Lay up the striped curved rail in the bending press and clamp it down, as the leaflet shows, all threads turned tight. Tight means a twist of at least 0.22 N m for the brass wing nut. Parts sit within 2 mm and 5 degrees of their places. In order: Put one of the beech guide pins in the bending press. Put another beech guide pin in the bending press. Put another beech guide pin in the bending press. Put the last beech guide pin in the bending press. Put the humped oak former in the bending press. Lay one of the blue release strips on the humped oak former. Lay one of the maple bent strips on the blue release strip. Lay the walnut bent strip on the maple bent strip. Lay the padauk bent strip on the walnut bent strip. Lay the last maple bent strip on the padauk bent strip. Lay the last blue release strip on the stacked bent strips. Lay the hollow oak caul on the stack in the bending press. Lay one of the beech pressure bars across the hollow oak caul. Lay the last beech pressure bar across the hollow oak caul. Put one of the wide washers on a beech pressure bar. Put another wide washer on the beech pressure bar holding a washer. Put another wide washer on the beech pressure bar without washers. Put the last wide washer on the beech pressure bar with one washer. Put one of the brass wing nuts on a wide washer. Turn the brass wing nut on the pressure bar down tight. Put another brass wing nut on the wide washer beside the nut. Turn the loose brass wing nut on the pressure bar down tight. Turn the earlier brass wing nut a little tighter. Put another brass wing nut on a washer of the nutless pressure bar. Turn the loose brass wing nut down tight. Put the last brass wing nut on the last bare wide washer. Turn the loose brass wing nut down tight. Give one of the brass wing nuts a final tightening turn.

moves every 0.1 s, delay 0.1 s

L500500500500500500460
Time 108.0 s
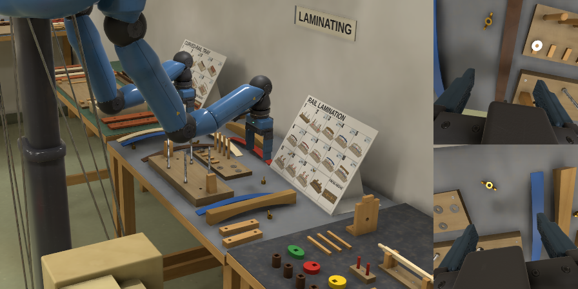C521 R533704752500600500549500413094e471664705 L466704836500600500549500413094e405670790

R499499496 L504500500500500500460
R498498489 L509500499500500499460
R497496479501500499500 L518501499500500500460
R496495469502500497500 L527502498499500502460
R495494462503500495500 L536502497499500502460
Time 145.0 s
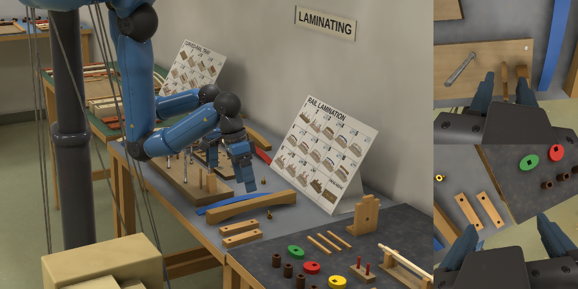C521 R520690658524596488522483404094e444674695 L495708742505600496525495403044e431673790

L507475516497505493500
L507476520498505493500
L507482519499505494500
L507490517500505496500
L507497520502506497500
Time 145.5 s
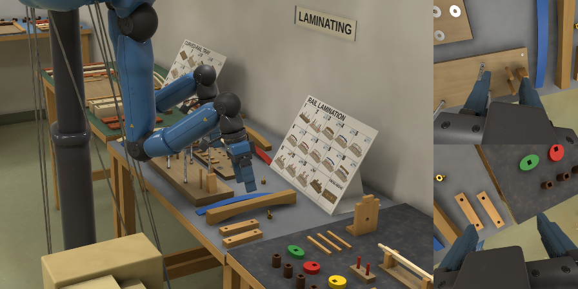C521 R520690658524596488522483404094e444674695 L498694750518598489514487402046e427673794

L508500525503507498500
L508502530504508499500
L509503532504508499500
L509504531504508499500
L508504531505508500500
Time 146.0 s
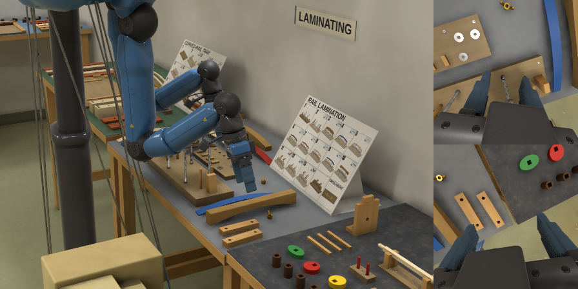C521 R520690658524596488522483404094e444674695 L503694765520598491500491400046e426674797

L508504530505508500500
L509503530504509500500
L509503530504509501500
L508503529504508501500
L508503529504507501500
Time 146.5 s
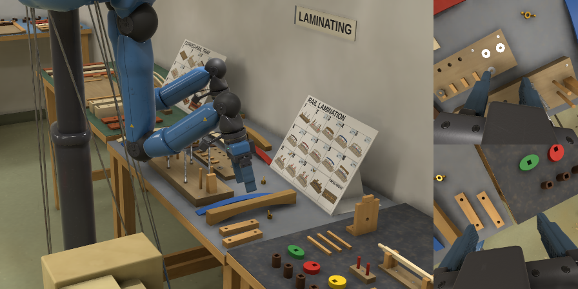C521 R520690658524596488522483404094e444674695 L508697782518598496483499401046e427674798

L508503529504508501500
L508503529503508501500
L508503529503508501500
L508503530503508501500
L508503529503508501500
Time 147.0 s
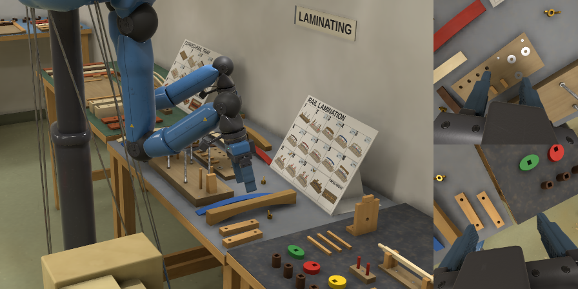C521 R520690658524596488522483404094e444674695 L513699798515599499468504405046e431673800

L508503528503508502500
L508503528503508503500
L508503528502508503500
L507503528502508502500
L507503528502508502500
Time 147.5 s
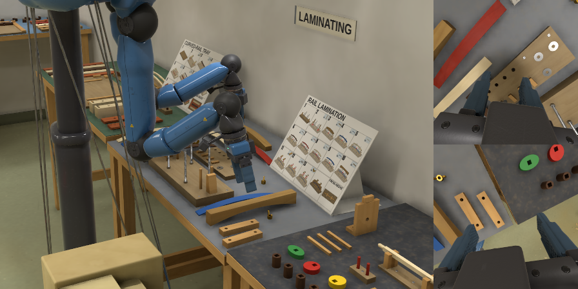C521 R520690658524596488522483404094e444674695 L517701814511599501453506412046e438672803

L507503527501507503500
L507502526500507503500
L507502524500507503500
L506503524500507504500
L506503527500508505500
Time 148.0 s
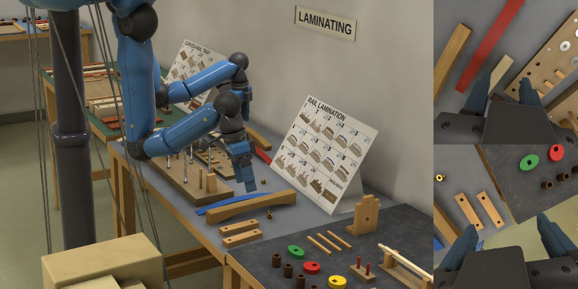C521 R520690658524596488522483404094e444674695 L522702829506600501440504420046e445669808

L509503535500510503500
L513505544500513502500
L514506549500514501500
L514505549500514500500
L514504545501513499500
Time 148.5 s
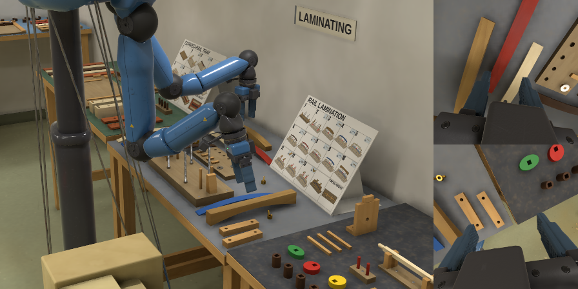C521 R520690658524596488522483404094e444674695 L527705850499600499424499435046e457663818

L512503539501512499500
L508503528501509499500
L506501518501505499500
L503500509
L501500502500501500500
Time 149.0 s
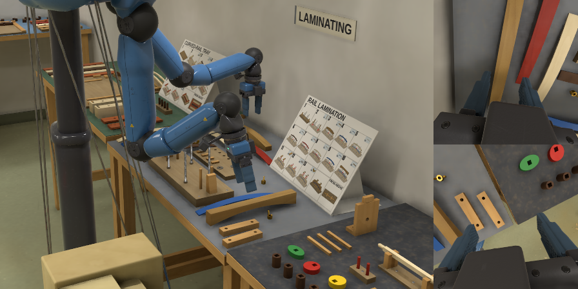C521 R520690658524596488522483404094e444674695 L533707869500600500413500451046e465655829

hold
hold
L498506503
L495514508
L492524513
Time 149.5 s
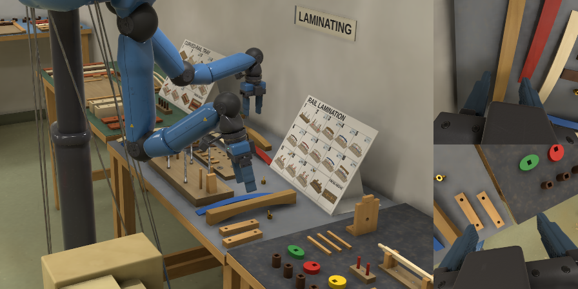C521 R520690658524596488522483404094e444674695 L533709871500600500413500451046e465655830

L491531516
L493533513
L496531507
L499524502
L500515500
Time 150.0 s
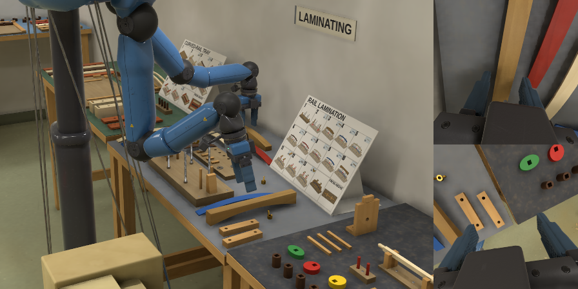C521 R520690658524596488522483404094e444674695 L530725877500600499413499451046e464654833

L500507500
hold
hold
L500499500500500500460
L500500500500500500460
L500500500500500500460
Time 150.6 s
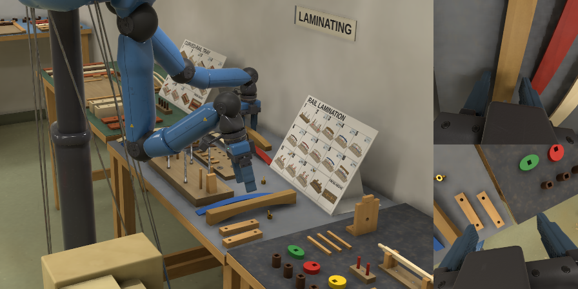C521 R520690658524596488522483404094e444674695 L529729877500600500413500451046e465653833

hold
L500499500500500500462
hold
hold
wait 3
L500493500
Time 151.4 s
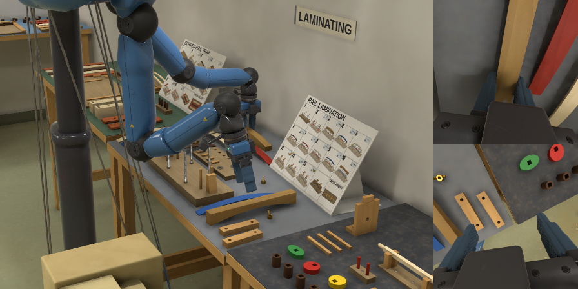C521 R520690658524596488522483404094e444674695 L530729877500600500413500451030e465653833

L500487500
L500485500
L499485499
L499490499
hold
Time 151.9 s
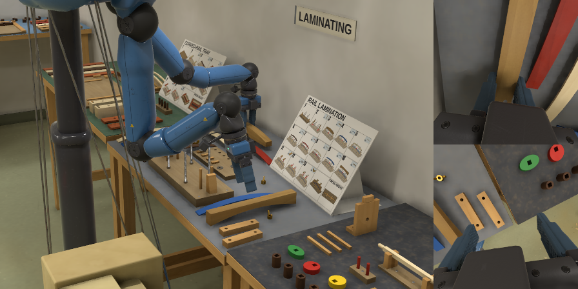C521 R520690658524596488522483404094e444674695 L529723877500600500413500451030e464654832

hold
hold
hold
R500497500 L500496500
R499491500e500491500 L500490500e499492499
R499483499e500483500 L500482500e499483499
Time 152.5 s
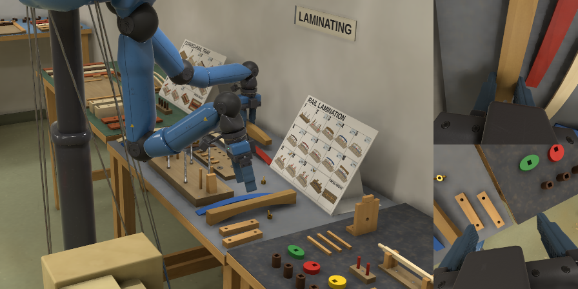C521 R520689658524596488522483404094e444674695 L530722877500600500413500451030e464654832

R499477499e501479500 L499476500e499480499
R499476500e502480499 L499475499e499481499
R500479500e501480499 L499478499e499481499
R500485500e498480501 L500484500e500480500
R500493500e497487502 L500492500e501486500
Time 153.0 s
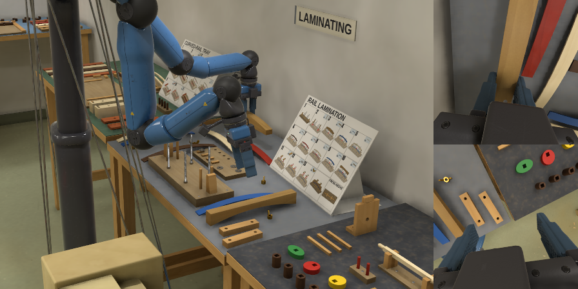C521 R520678658524596488522483404094e445664695 L529711877500600500413500451030e464644832

hold
hold
hold
R500499499
hold
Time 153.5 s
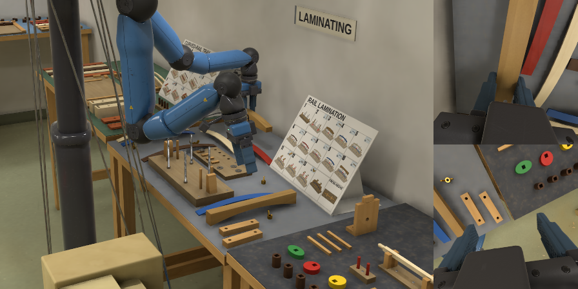C521 R520676658524596488522483404094e444661695 L529709877500600500413500451030e464641832

L497497494
L493495487
L488493476
L483491467
L479490460
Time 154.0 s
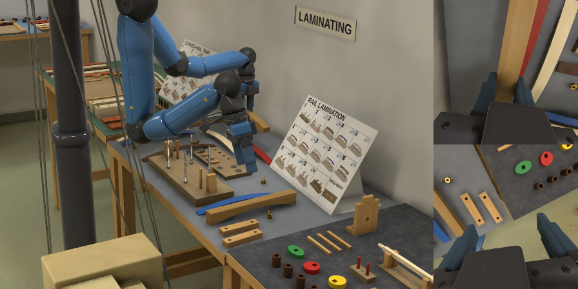C521 R520676658524596488522483404094e444661695 L526707869500600500413500451030e459645828

L478488456500501500500
L477488455
L477489455
L477489455
L477488455
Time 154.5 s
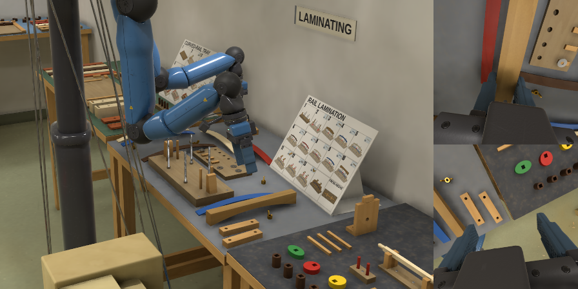C521 R520676658524596488522483404094e444661695 L513701845501600500412501452030e443656813

L476488454
L477489455
L480490461500500498500
L484491467500500496500
L487492471500500496500
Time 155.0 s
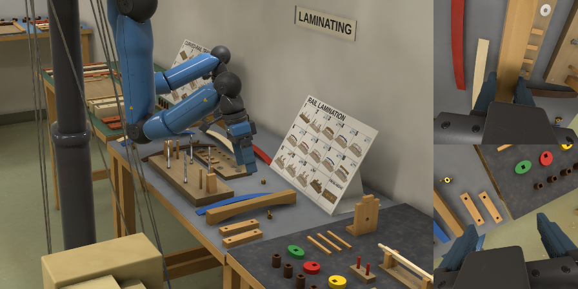C521 R520676658524596488522483404094e444661695 L501695822503600501412503452030e427660803

L488493472500500497500
L485492467499500497500
L481490460499500496500
L478488456499500496500
L477488454498501497500
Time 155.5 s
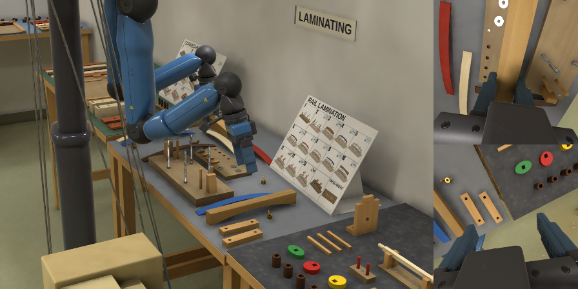C521 R520676658524596488522483404094e444661695 L492690802510599501413509452030e413660800

L478489454497501498500
L479490456496500498500
L481494461496500499500
L484499468497501501500
L488506475499501503500
